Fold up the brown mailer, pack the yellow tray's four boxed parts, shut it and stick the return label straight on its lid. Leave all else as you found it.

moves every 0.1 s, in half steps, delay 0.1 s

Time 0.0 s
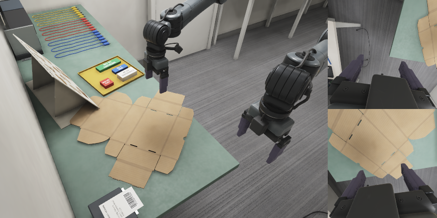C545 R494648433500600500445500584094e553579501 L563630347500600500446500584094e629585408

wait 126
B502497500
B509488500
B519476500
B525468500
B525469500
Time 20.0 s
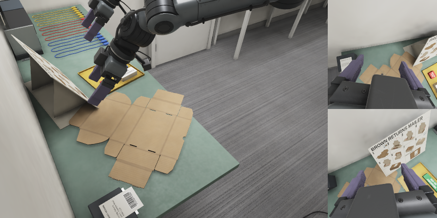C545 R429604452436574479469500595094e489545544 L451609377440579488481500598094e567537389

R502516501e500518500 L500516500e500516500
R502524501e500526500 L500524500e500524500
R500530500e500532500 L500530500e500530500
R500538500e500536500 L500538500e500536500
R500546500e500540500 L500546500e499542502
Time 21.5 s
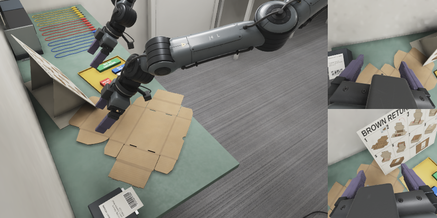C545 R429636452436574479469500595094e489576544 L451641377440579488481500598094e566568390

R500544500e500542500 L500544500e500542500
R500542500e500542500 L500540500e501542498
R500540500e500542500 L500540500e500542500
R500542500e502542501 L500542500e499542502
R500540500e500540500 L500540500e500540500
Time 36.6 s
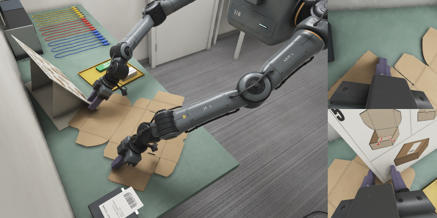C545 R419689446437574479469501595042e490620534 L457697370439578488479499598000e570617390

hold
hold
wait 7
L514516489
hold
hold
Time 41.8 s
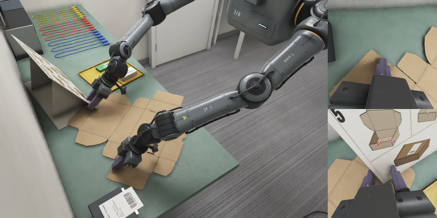C545 R418689447438575477467502594044e489619536 L457697370439578489479497598000e570617390

hold
hold
hold
hold
hold
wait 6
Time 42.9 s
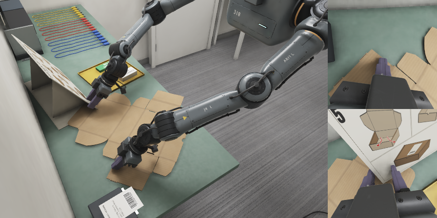C545 R418689447438574476467502594044e489619536 L457697370439578489479497598000e570617391

hold
hold
hold
hold
hold
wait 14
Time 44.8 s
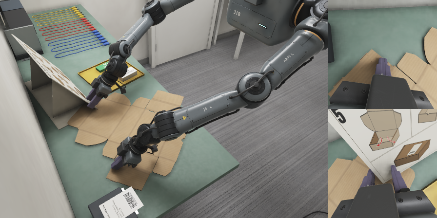C545 R418689448437574477467502594044e489619536 L456697370438578490479497598000e569617391

hold
hold
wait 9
R493508519e496494494 L521530484
R497506510 L519526489
R499504502 L515522492
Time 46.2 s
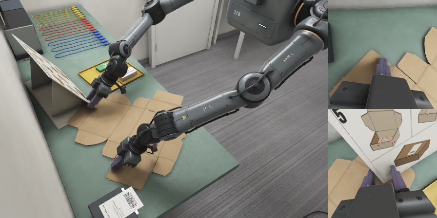C545 R418689448437575478468501595042e489619535 L456697370439578489479498598000e569617391

R508498497502504501490 L512514497
R539476506503498499500 L510496498
R574460518503492495500 L504478500497500496500e500484487
R592476531508484488500 L487476514492506503500
R596498535510478483468e508504553 L473488525485510508500
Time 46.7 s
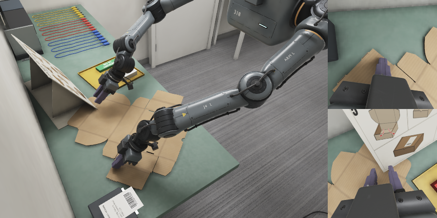C545 R434683452443579477461499592025e490619543 L455694372439578486481503598000e569615389

R602510538511474481500e508502548 L469498532482512509500
R605514540511472481500e508502544 L474500532485512508500
R606514538511474481500e509502537 L484498519490508506500
R606516538511474481500e509502533
R604520537511474481500e508500529 L499500497
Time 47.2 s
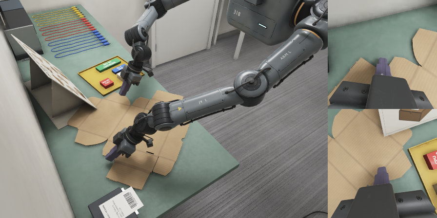C545 R462687463463589474440498580000e492620555 L450693377434573483487512598000e568616392

R605526540513474482500
R604524542513474482500
R597526538510476483500
R560536522506486487500
R522548509
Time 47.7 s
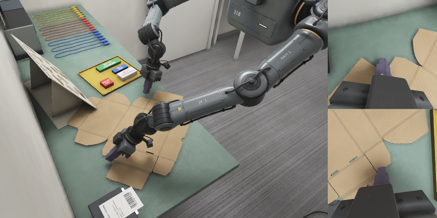C545 R484693472479595477426500567000e495621562 L450693377434573483487512598000e568616392

R503538499
R500522500 L500502500
R500508500 L500510500
L500520500
L500520500
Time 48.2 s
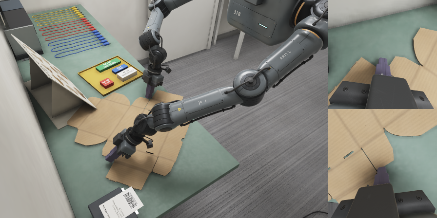C545 R484699472480595477426500567000e496623562 L450696377434573483487512599000e567617394

R501500498 L502514501
R506500487 L513506502
R513502477 L524502501499500497500
R518502476 L529502492499500493500
R519500483 L528502484498502490500
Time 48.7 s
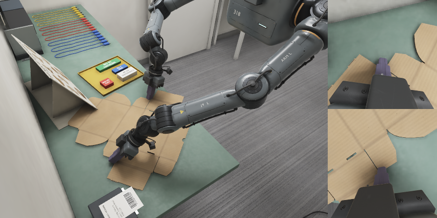C545 R487699468480595477426500567000e496625558 L455697376436575483488513598000e571619391

R524500483 L533502483496504489500
R531500482 L542502478495504487500
R538502481 L555502473497504483500
R542502482 L562502472496504480500
R545502480 L567504472496506480500e528484460
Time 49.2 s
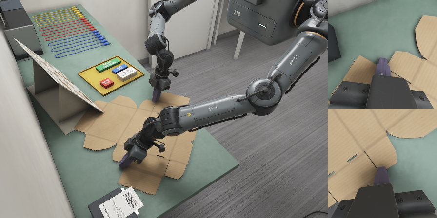C545 R496699463480595477426500567000e497628553 L469698370447583482494517598000e577617382

R545502480e501510470 L569502473498506481500
R544502477e494502466 L568502470499506479500
R544502473e490496460 L561504470499506479500
R541502466e489492450 L550504466499508479500
R535504459e488490443 L540504459501508479500
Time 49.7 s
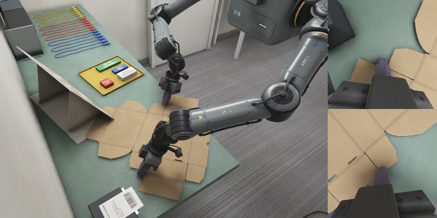C545 R507698457479595477426500567000e496628543 L484698363461590484503519598000e583613374

R532504456e487484436 L533502454501508480500
R532504451e492488434 L532502451501508480500
R534504448e498490435 L533502449502508481500
R531504449e502488436 L532502451502508483500
R530504452e505494443 L532502453498508490500
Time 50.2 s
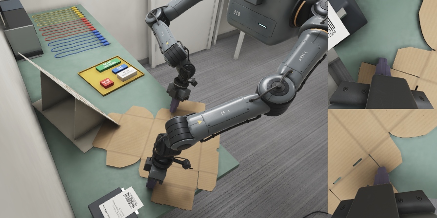C545 R516698443479595477426500567000e494625524 L493699349476596488515515598000e577607376

R529504454 L532502458497508496500
R528504460 L530500461496506498500
R524504465 L525500466496504498500
R518504473 L518500473496504498500
R508500479499500502540 L511500481
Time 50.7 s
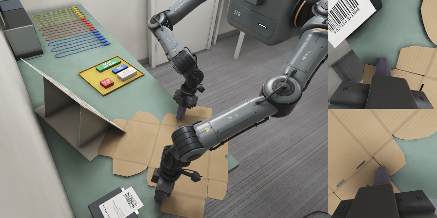C545 R522698434479595477426500567000e498626513 L499699340477597487520518596000e581607372

R481480480496504503500e489476486 L507500490
R449458477495510506500e478462491 L504500495
R423458467492514512500e482468491
R413474456491516514500e489478490
R411480450491516514500e494480486
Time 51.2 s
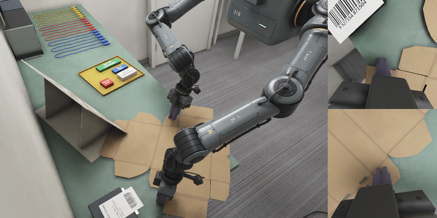C545 R505690425468591475434498575026e495619509 L500699339478597487520518596000e581606372

R410480452489518514500e494478484
R407482453489520514500e494478484
R405488457490520517500e498482481
R403492458489520519500e501484480
R404496460487522518500e503486479
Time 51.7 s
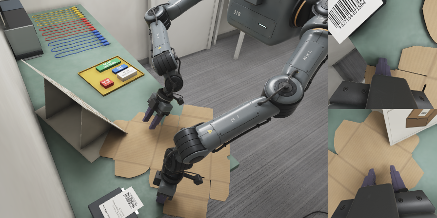C545 R479687412450582473450498587040e494613504 L500699339477597487520518596000e581606372

R400500463486524520500e506486474
R407502468486522520500e509490471
R442500481492514512500e506494483
hold
R500502500499500502500
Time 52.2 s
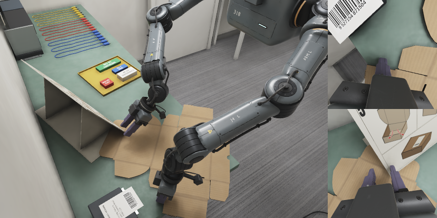C545 R463687406439575475462500593040e496611498 L500699339477597487520518596000e581606372

hold
hold
hold
hold
R502502501
R504502502
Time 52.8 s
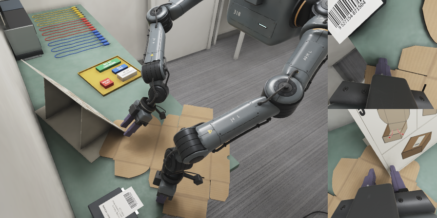C545 R463687406438574475462500593040e496611498 L500699339477597487520518596000e581606372

R502502501
hold
hold
hold
hold
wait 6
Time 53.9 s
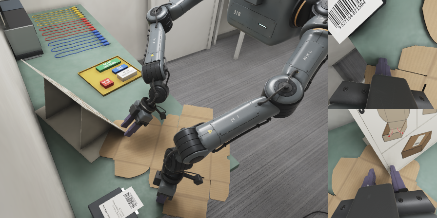C545 R463688406438574475462500593040e496611498 L500699339477597487520518596000e581606372

hold
hold
hold
hold
hold
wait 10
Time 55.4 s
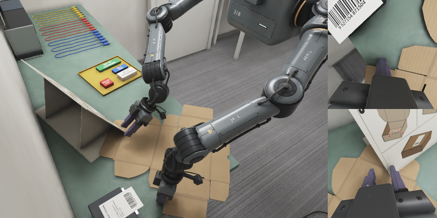C545 R463688406438574475462500593040e496611498 L500699339477597487520518596000e581606372

hold
hold
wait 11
R492504507500498500500 L504500515502500496500
R485508517500496500500 L508500530503498495500
R480510524500494500500 L507502537503496495500
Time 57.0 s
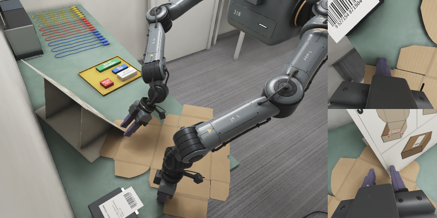C545 R461689409439574473460500592040e495611500 L501699344480597488519516597000e581607372

R481510520500494500500 L509504533503494495500
R484508510 L507502523
R487506498 L506502512
R488504492 L510504507503500499500
R486504489 L516504508504498497500
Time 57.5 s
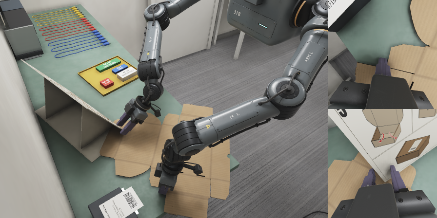C545 R458690410439574473459499591041e493611503 L502699348481598488517515597000e583607371

R483504485498502499500 L521504508504496495500
R481504480 L526506506505494494500
R477504474496502498500 L533508505506490492500
R475502468496502500500 L540508504507488490500
R501498494500500500510 L501498494500500500500 B500500500
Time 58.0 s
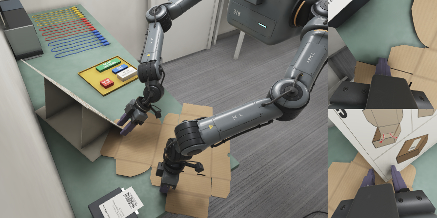C545 R459690410437575478465497593044e497612499 L504699349481598489510513599000e585608369

R498498495498498499500
R495504493498494499503
hold
hold
hold
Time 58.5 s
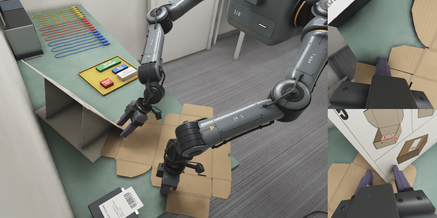C545 R459690409438575478464498593050e496612499 L503699348481598489512514598000e585608370

hold
hold
hold
hold
hold
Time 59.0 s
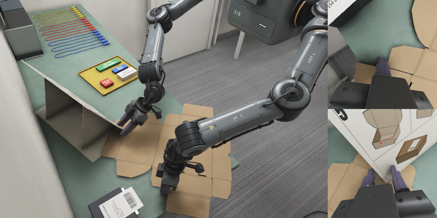C545 R459690409438575478464498593044e496612500 L503698347481598488512514598000e585608370

hold
hold
hold
hold
hold
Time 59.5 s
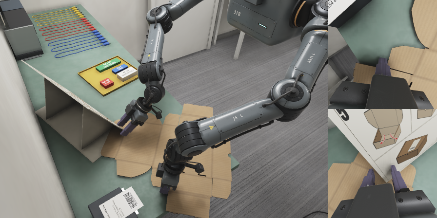C545 R459689409438575477464498593044e496612500 L503698347481598489512514598000e585608370

hold
hold
hold
hold
hold
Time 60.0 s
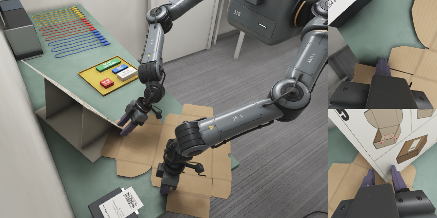C545 R459689409438575477464498593043e496612500 L503698347481598489512514598000e585608370

hold
hold
hold
hold
hold
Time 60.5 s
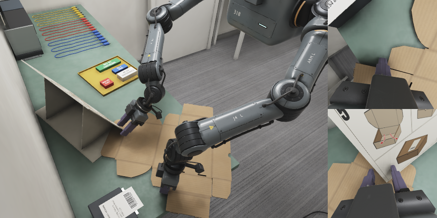C545 R459689409438575477464498593043e496612500 L503699347481597489512514598000e585608370

hold
hold
hold
hold
hold
hold
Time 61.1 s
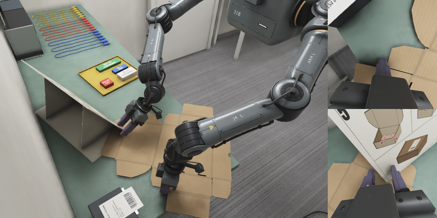C545 R459689409438575477464498593043e496612500 L503699347481598489512514598000e585608370

hold
hold
hold
hold
hold
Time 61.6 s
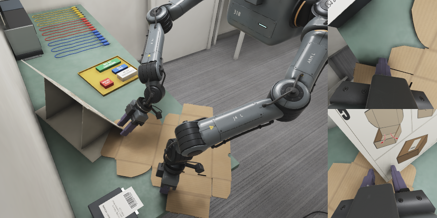C545 R459689409438575477464498593043e496612500 L503699348481598489512514598000e585608370

hold
hold
hold
hold
hold
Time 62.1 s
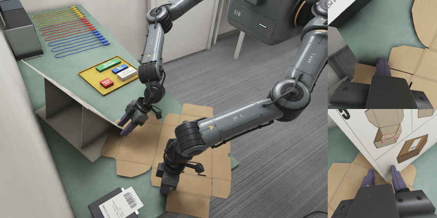C545 R459689409438575477464498593043e496612500 L503699348481598489512514598000e585608370

hold
hold
hold
hold
hold
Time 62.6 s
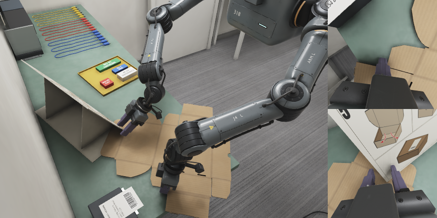C545 R459690409438575477464498593043e496612500 L503699348481598489512514598000e585608370

hold
hold
hold
hold
hold
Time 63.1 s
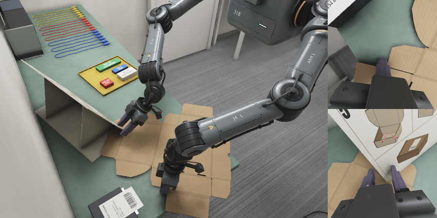C545 R459690409438575477464498593043e496612500 L503699348481598489512514598000e585608370

hold
hold
hold
hold
hold
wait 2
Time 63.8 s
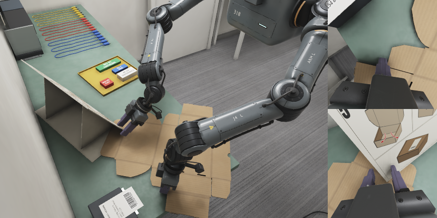C545 R459690409438575477464498593043e496612500 L503698348481597489512514598000e585608370

hold
hold
R511488505500500500497 L498500499
R520476510500498500460 L496500500
R513484511496486503460 L498500504502502496500
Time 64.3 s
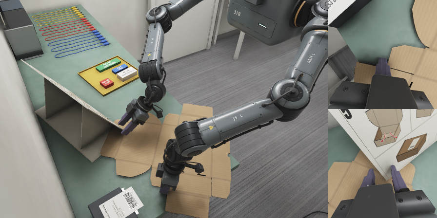C545 R461687410438575477463498593043e495612501 L503699347481598489512514598000e584608370

R501500512496474505460e468476544 L502502505502504492500
R497508516495470506500e466468548 L504504506502504492500
R498510514493468505472 L505504507503504493500
R500512513493468505500 L507504503503502495500
R498510514493470505500
